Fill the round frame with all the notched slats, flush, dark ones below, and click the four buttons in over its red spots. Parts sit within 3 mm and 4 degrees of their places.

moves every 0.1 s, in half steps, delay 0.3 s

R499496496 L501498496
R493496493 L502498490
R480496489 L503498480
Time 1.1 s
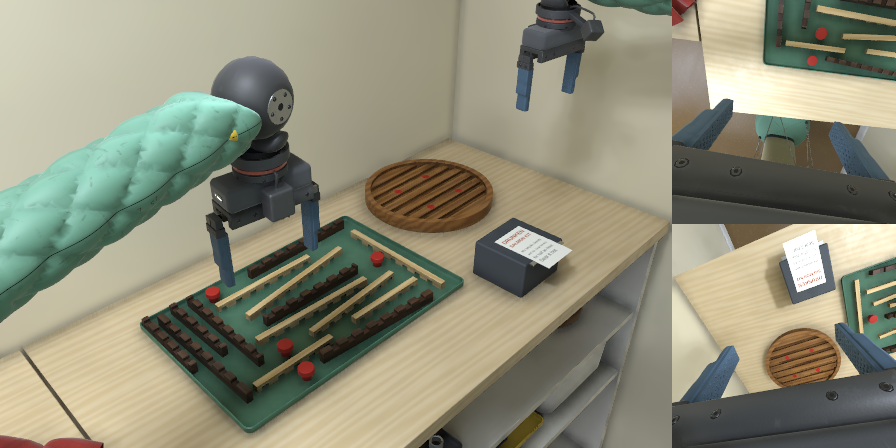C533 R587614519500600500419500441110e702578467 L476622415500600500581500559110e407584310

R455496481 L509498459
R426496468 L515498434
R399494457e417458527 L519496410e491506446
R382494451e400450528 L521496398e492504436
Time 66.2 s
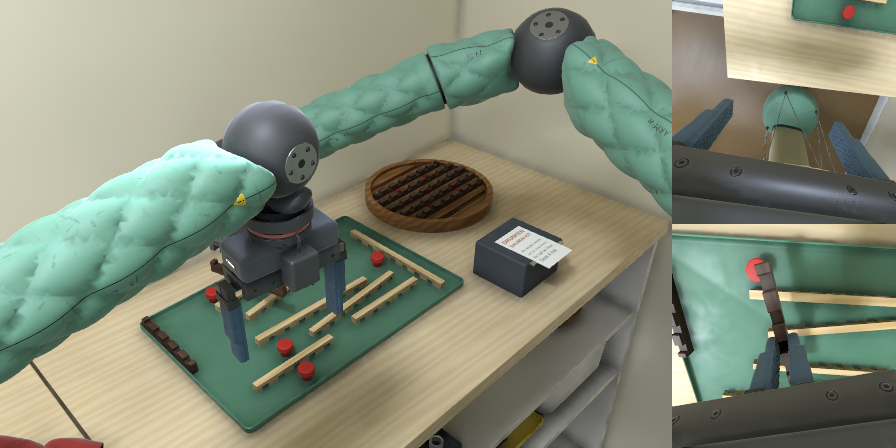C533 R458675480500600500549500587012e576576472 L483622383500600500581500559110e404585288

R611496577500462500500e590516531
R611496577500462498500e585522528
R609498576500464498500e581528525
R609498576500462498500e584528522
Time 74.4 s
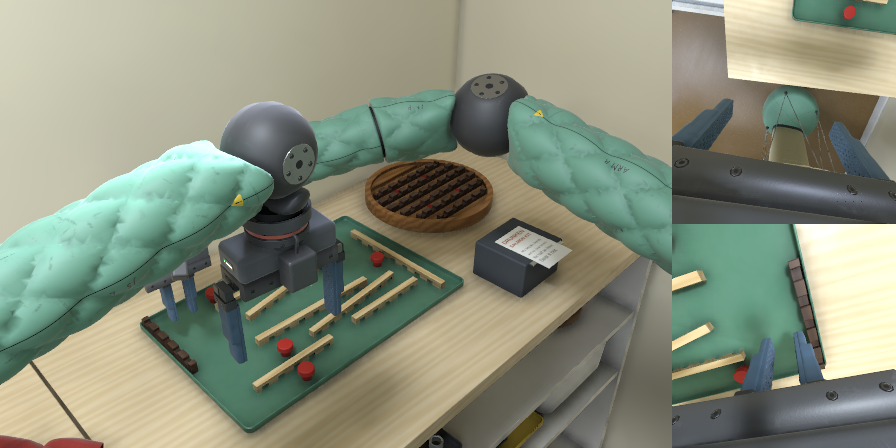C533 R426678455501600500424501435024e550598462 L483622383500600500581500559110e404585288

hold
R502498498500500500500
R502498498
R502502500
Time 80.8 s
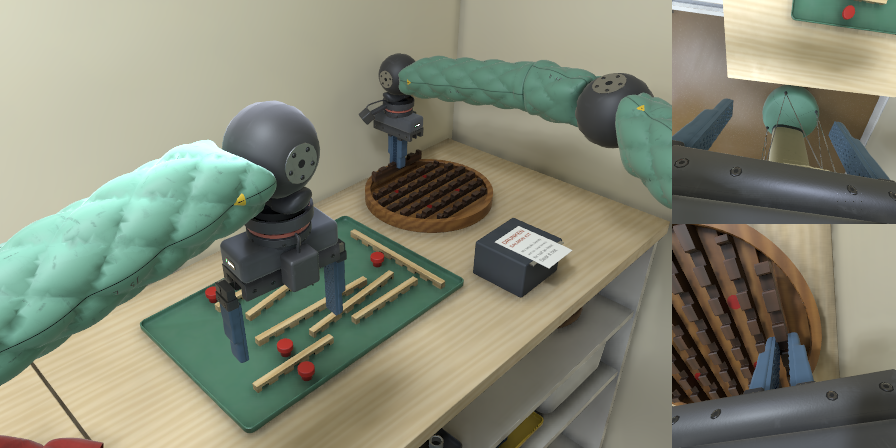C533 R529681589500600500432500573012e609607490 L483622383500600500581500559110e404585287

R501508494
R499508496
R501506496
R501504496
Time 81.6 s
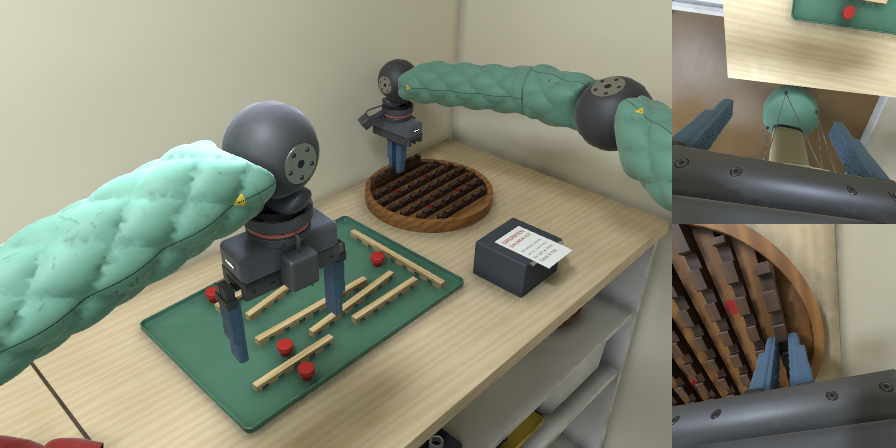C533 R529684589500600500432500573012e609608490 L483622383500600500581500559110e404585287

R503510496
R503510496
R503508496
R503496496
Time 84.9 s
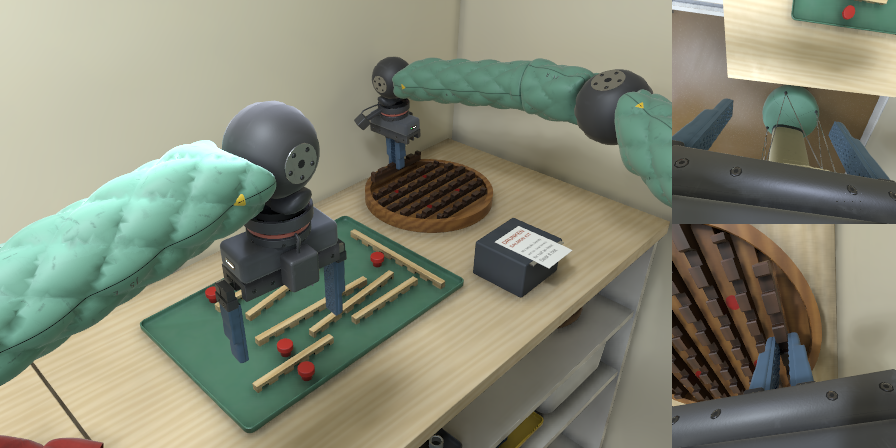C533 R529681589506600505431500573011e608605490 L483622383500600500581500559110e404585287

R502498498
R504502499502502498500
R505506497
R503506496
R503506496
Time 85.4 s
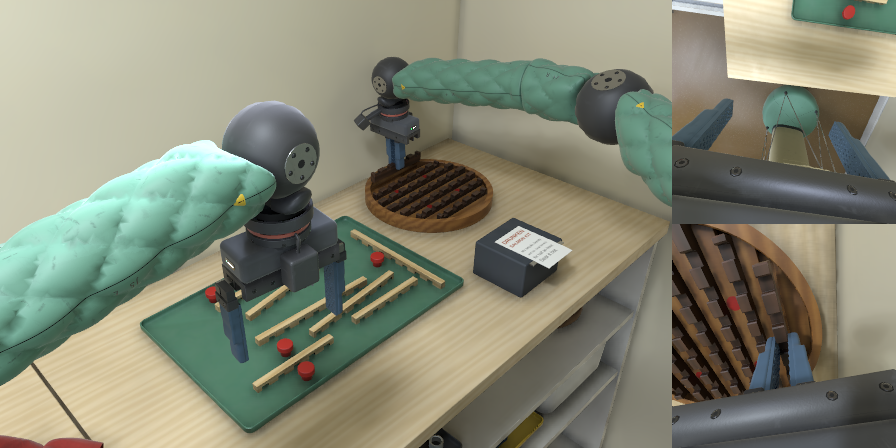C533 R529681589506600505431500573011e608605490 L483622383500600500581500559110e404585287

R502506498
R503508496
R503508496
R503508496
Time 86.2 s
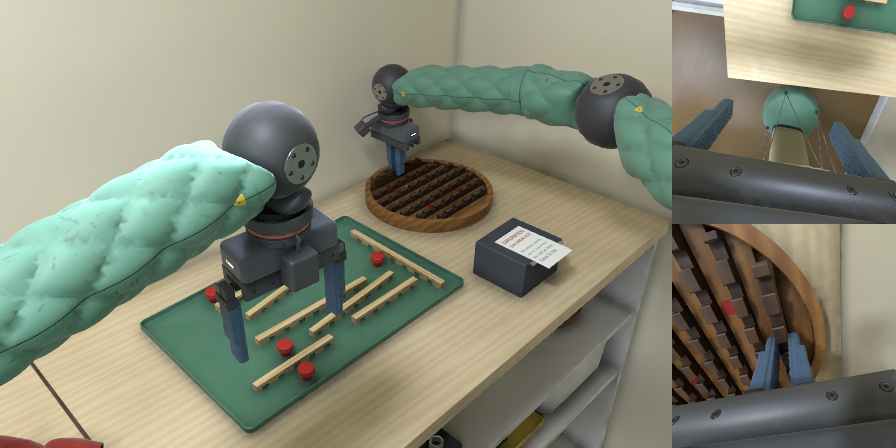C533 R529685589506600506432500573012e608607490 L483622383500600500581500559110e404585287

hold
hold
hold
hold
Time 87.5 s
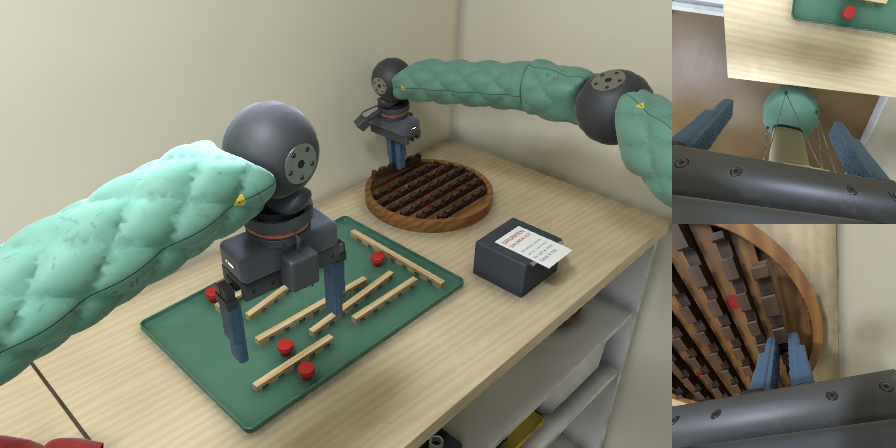C533 R529681589507600506432500573012e608605490 L483622383500600500581500559110e404585287

R502488498509498491500
R502492498512500490500
R503500496507500493500
R503502496503500496500
hold
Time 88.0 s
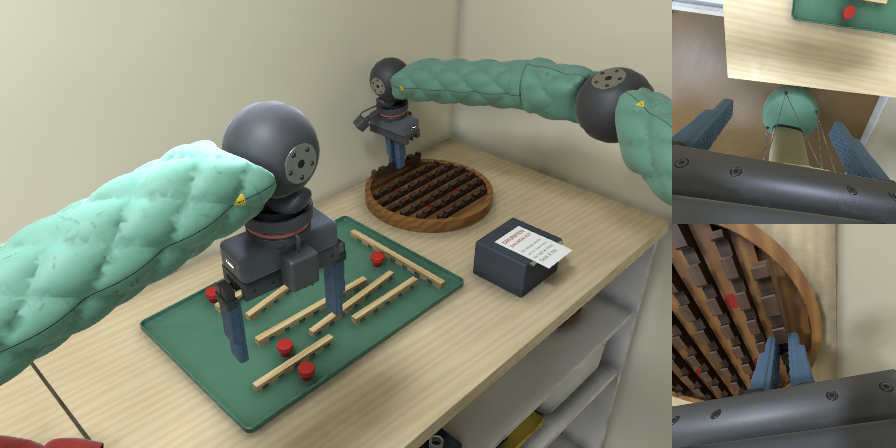C533 R529680589511599510431500573012e608603490 L483622383500600500581500559110e404585287

hold
hold
hold
R502500498502500500500
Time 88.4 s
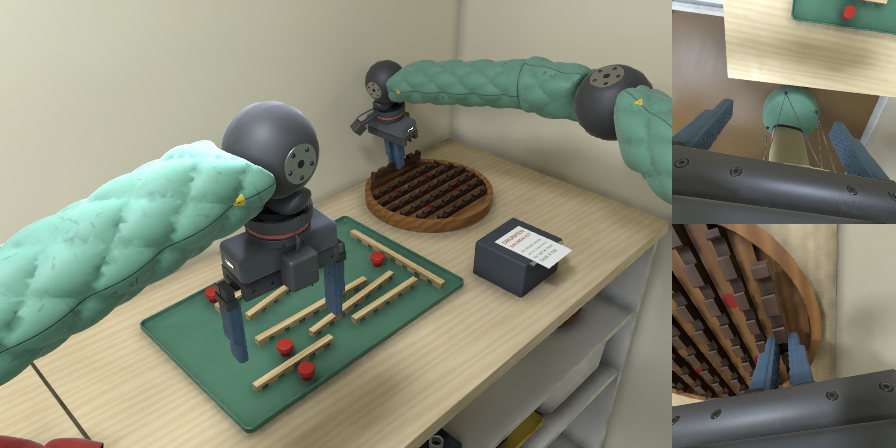C533 R529681589513598512431500573012e608603489 L483622383500600500581500559110e404585287

R502504498
R503508496
R503508496
R502508498
R502506498
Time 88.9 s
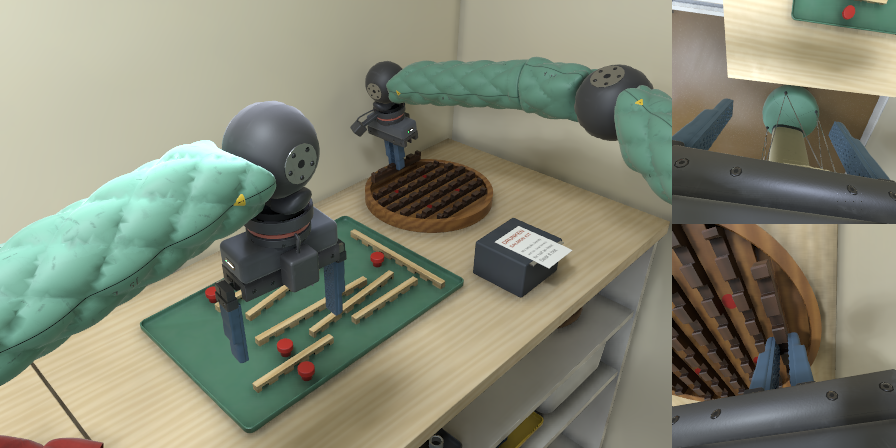C533 R529682589513598513431500573012e608604490 L483622383500600500581500559110e404585287

R500506498
R501504496
R503506496
R502506498
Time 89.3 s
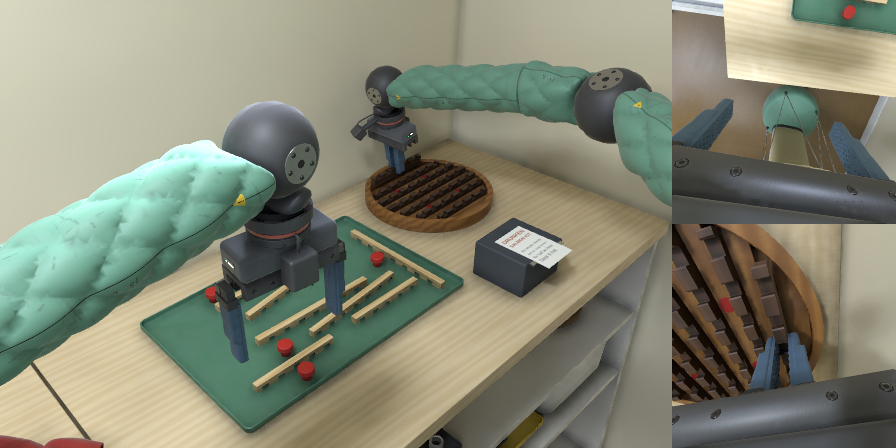C533 R529684589513598513431500573012e607605490 L483622383500600500581500559110e404585287

R502506498
R503506496
R503506496
R502504498
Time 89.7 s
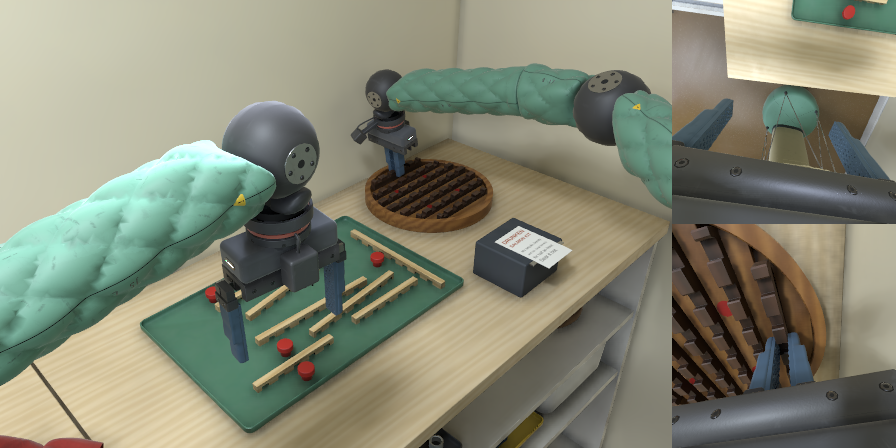C533 R529686589513598513431500573012e607606490 L483622383500600500581500559110e404585287

hold
hold
hold
R503496496500500498510
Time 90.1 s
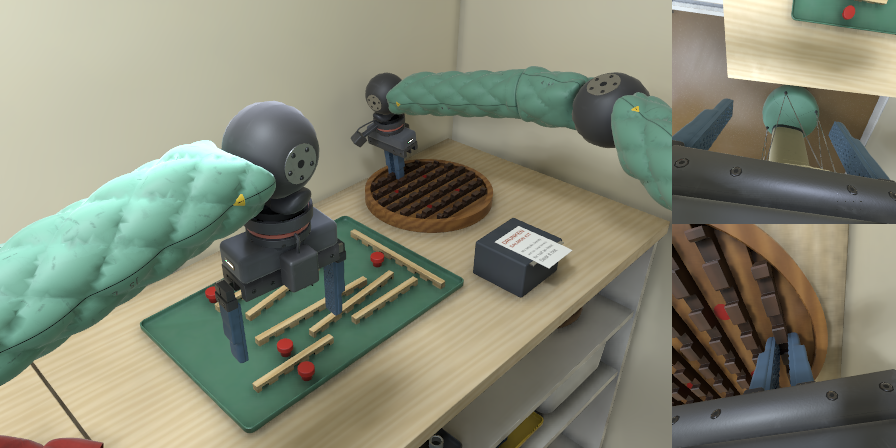C533 R529688589513598513431500573012e607607490 L483622383500600500581500559110e404585287

R503496496500500498508
hold
hold
R502490498
R502478498
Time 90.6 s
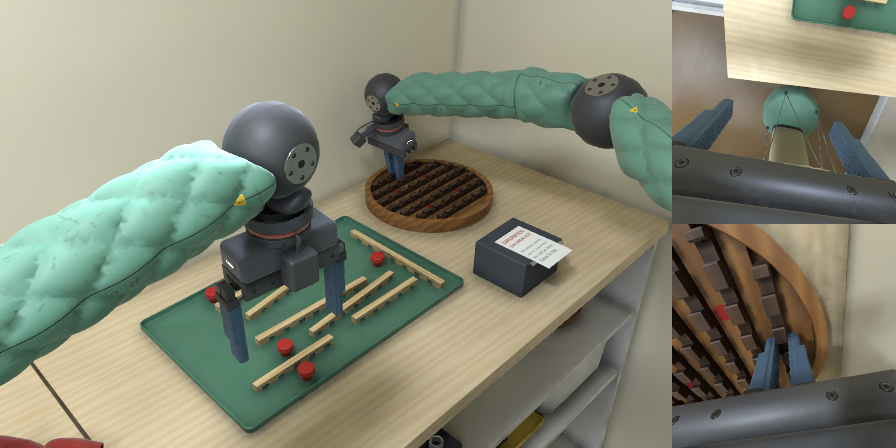C533 R529688589514598513432500573021e606607490 L483622383500600500581500559110e404585287

R496462487
R487448469500498502500
R469446442499498504504
R451464413497496504500
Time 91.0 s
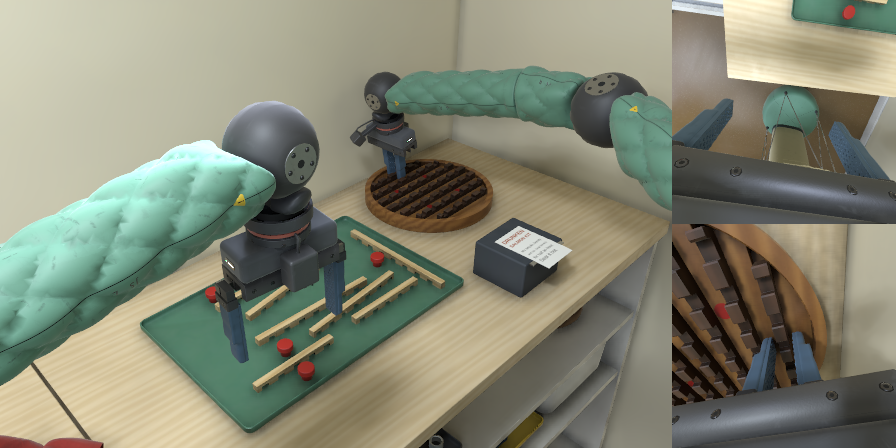C533 R529686589514598513432500573020e607605490 L483622383500600500581500559110e404585287

R436482392495496505500e488480496
R433494388493496505500
R431498386493496505500
R433500386493496505500
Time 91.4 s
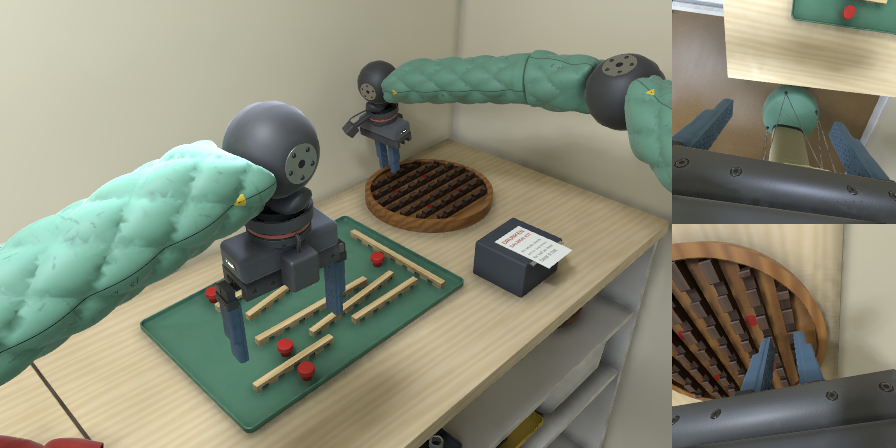C533 R523678579512598513430499572024e612598490 L483622383500600500581500559110e404585287

R432498384495496505500
R433496388495496505500e465496492
R433498386493496505500e457496491
R433498386493496505500
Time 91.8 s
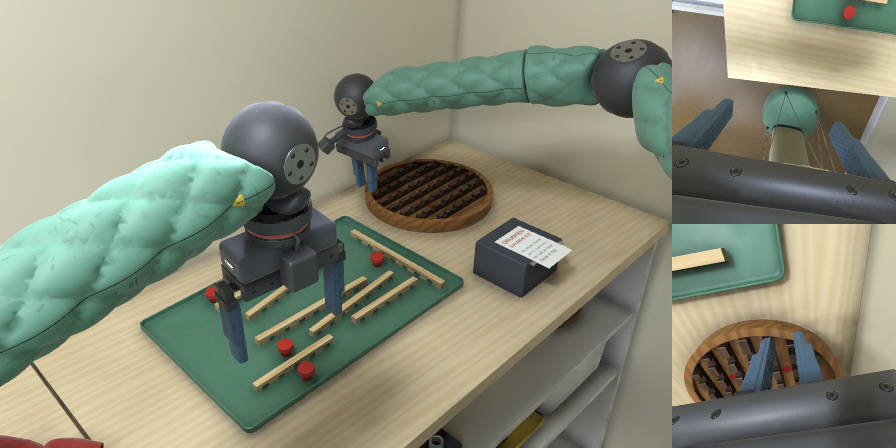C533 R509678556508599509428500570024e613593489 L483622383500600500581500559110e404585287

R433498386495496503500
R435498388495496503500
R435498388493494505500
R435500388493494505500e443508487
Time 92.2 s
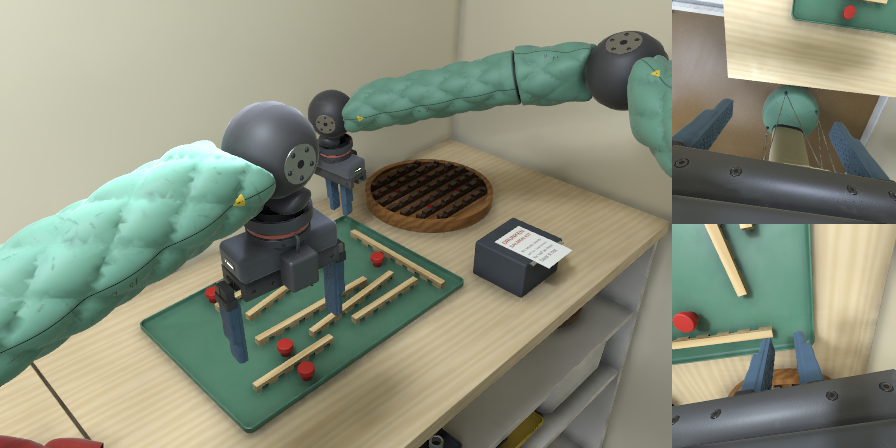C533 R495678533505600506426499567024e608590487 L483622383500600500581500559110e404585287

R443500400495496505500e443506487
R453498415495498503500e449508488
R467504438495498503500
R483510467
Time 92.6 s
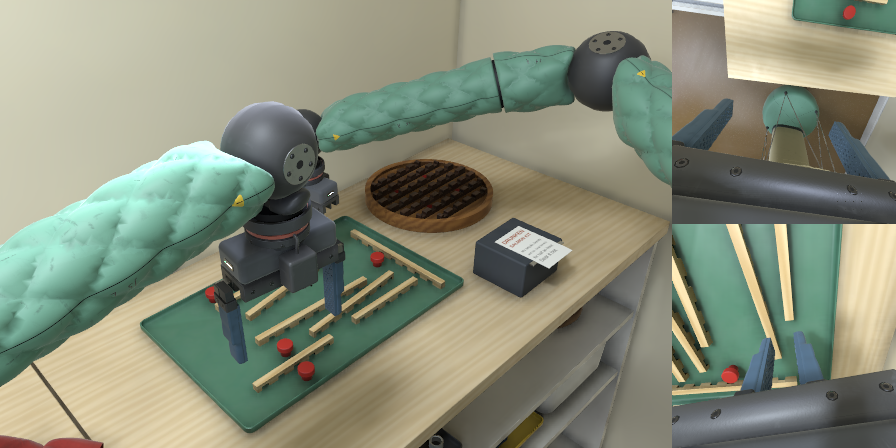C533 R481678510502600503424500565024e601589485 L483622383500600500581500559110e404585287

R496512487
hold
hold
R502496498
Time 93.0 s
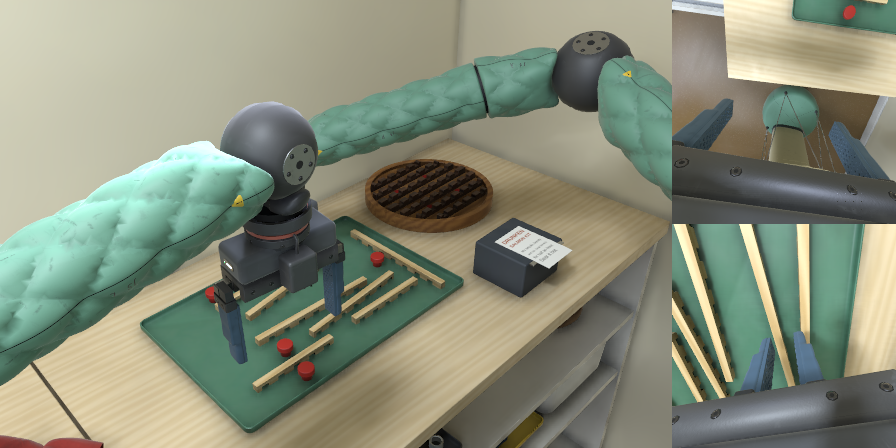C533 R473679497500600501423500564024e595589484 L483622383500600500581500559110e404585287

hold
R505500497
R509508495
R513518494
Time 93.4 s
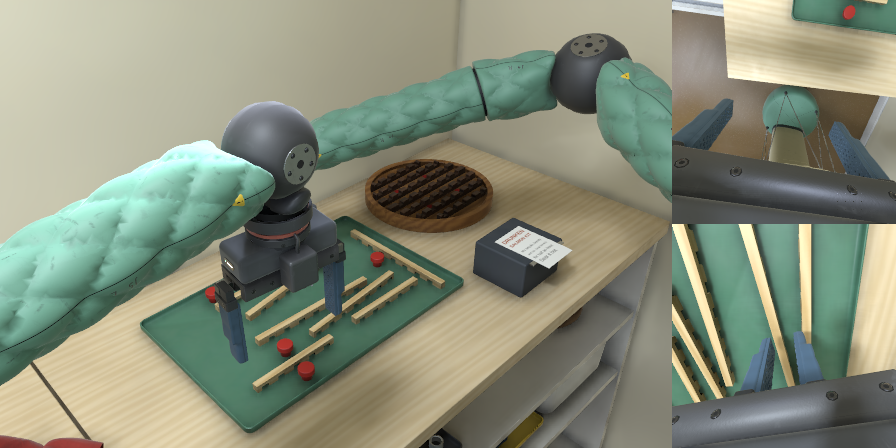C533 R472680496500600500423500564024e594589484 L483622383500600500581500559110e404585287

R515530492
R513532492
R507530495
R502520498
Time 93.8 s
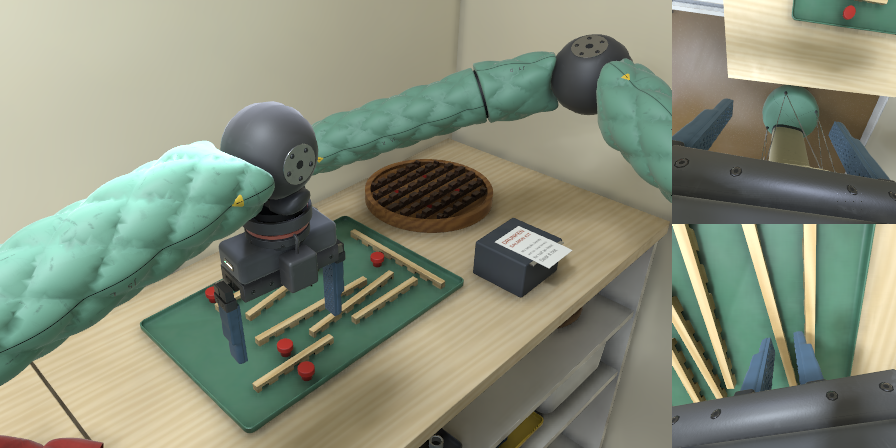C533 R473682495500600500423500564024e595590484 L483622383500600500581500559110e404585287

R502512498
R502504498
hold
R502498500500500500477
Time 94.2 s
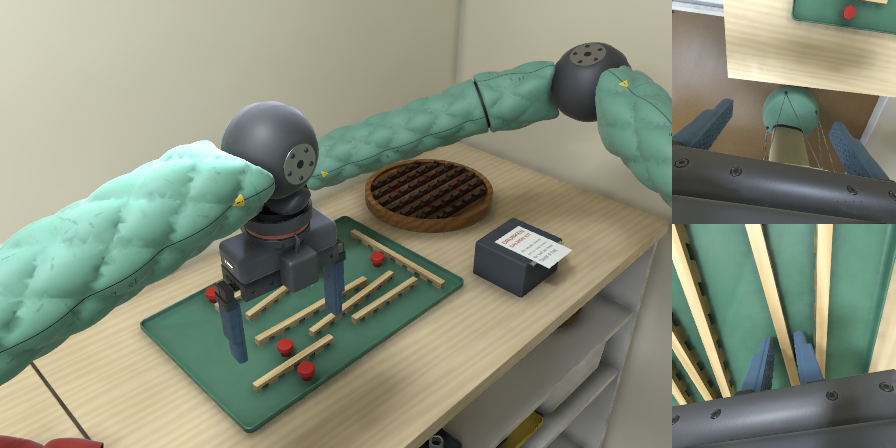C533 R475689495500600500423500564024e595593485 L483622383500600500581500559110e404585287

hold
hold
hold
hold
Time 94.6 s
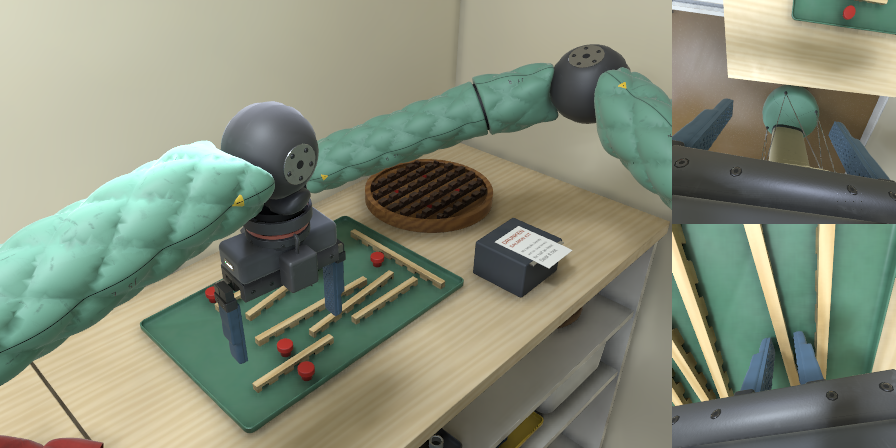C533 R475690495500600500423500564023e595594485 L483622383500600500581500559110e404585287

hold
hold
R504498499
R504498501
hold
R504498501
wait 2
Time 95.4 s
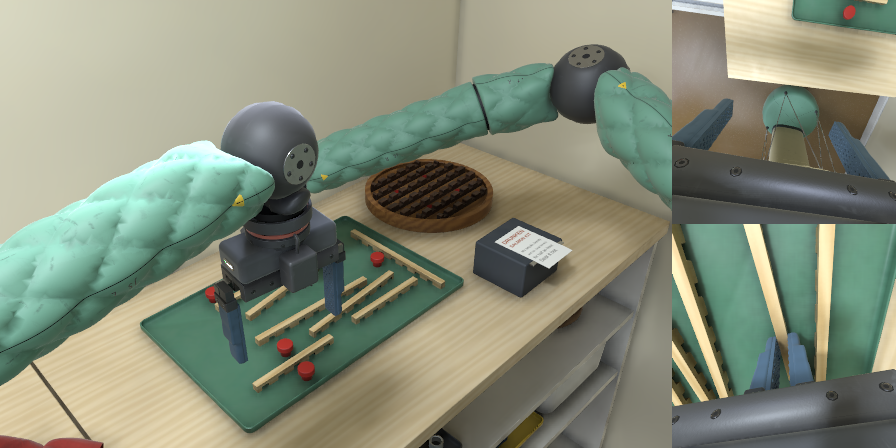C533 R475690495500600500423500564011e595594485 L483622383500600500581500559110e404585287

R504484501
R504468501
R509440506500504502500e499480496
R519424517500512500500
R547430548500530500500
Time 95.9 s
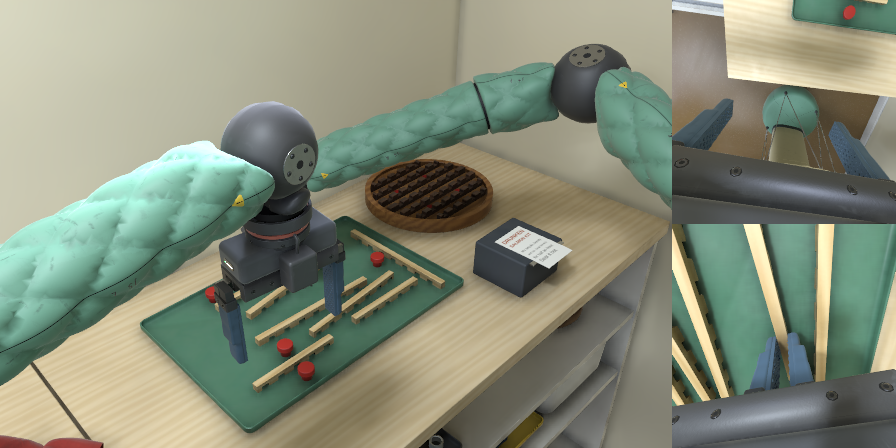C533 R475688495500600500423500564011e596594485 L483622383500600500581500559110e404585287

R573456577500548500500
R590480594500558500500e559500514
R595492600500564500500e555500511
R594496598500564500500
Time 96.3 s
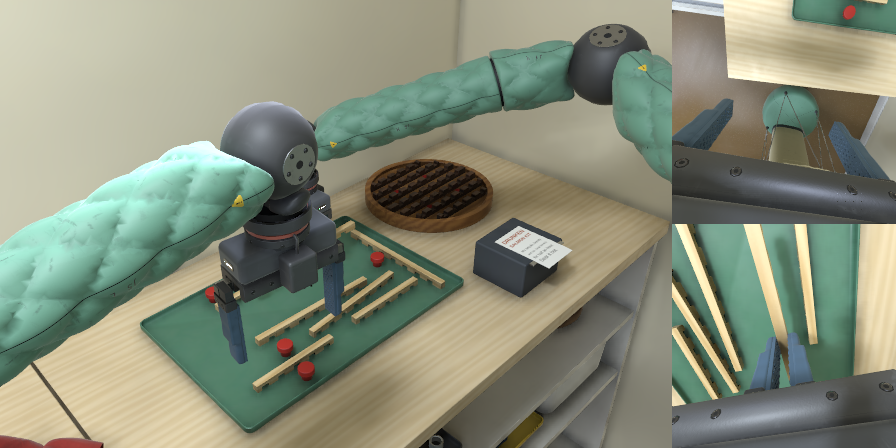C533 R481676501500600500433500574011e601586485 L483622382500600500581500559110e404585287

R590498596500562500500
R588496593500560500500
R594496598500562500500e539512506
R594496596502562500500e534510505
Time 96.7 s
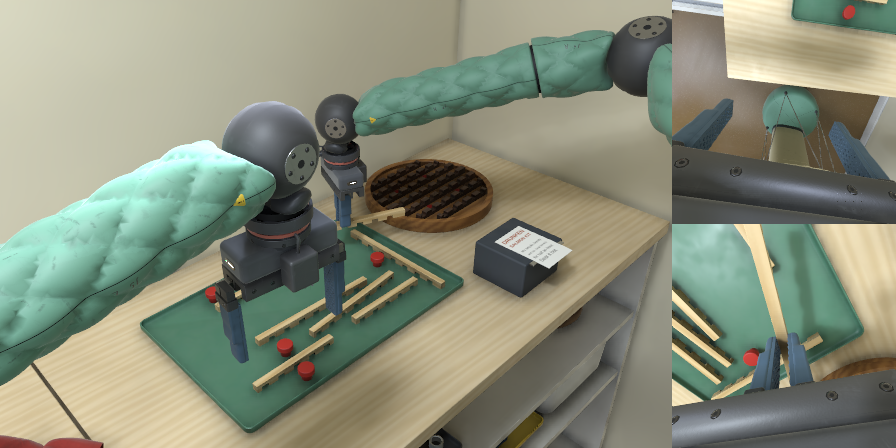C533 R501675524500600500476500597011e619585488 L483622383500600500581500559110e404585287

R594496598502562500500e528510504
R590498596500560500500
R592498598500562500500
R588500593500562498500
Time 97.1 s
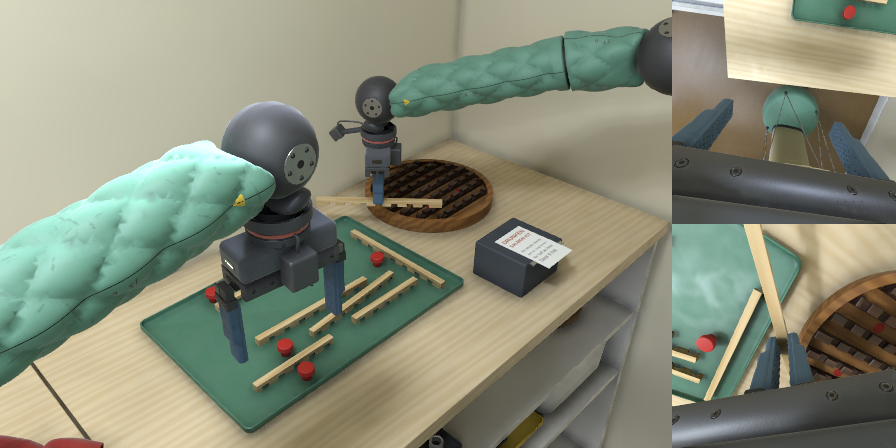C533 R518674541500600500515500599011e628585489 L483622383500600500581500559110e404585287

R585502589500558498500e513546508
R571510574502548500500e506552511
R556522556502536500500
R532526529502520498500
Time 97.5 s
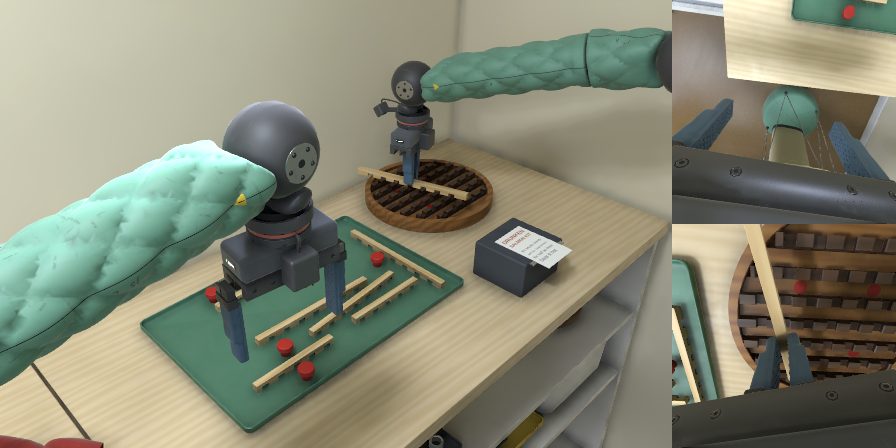C533 R536675561500600499556500583011e636587489 L483622383500600500581500559110e404585287

R511522508500508498500
R500512498
hold
hold
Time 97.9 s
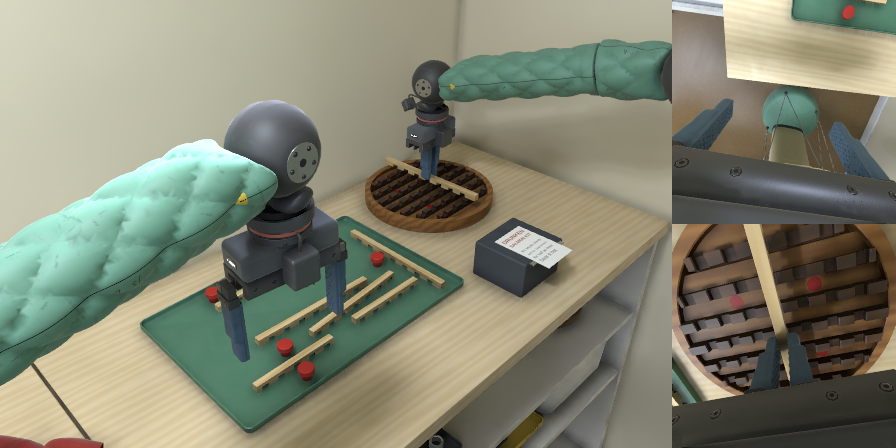C533 R546680572500600500573500569011e640595490 L483622383500600500581500559110e404585287

hold
hold
hold
R499496496
R497496495
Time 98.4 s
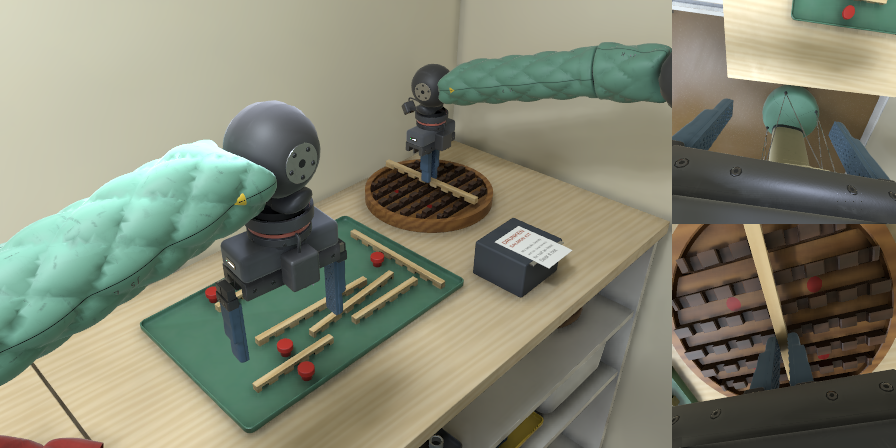C533 R546681572500600500573500568011e640595491 L483622383500600500581500559110e404585287

hold
hold
hold
R501498496
R503502496
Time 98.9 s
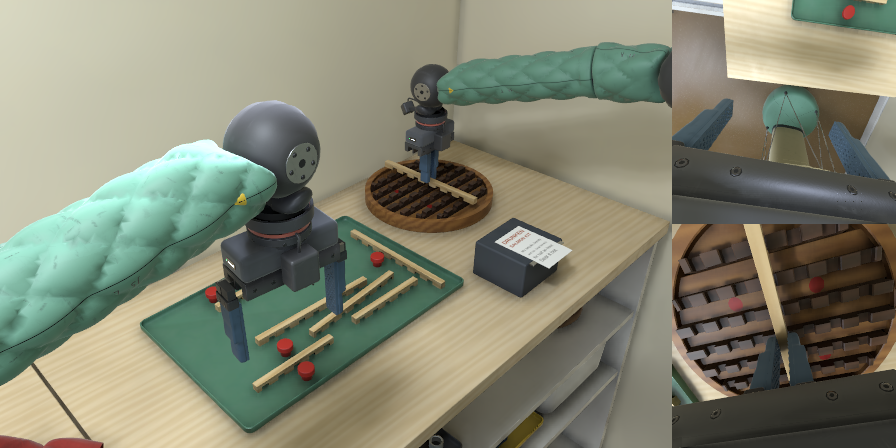C533 R545681571500600500573500568011e639595491 L483622383500600500581500559110e404585287

R503506496
R502508498
R500506498
R500506498
R501506496
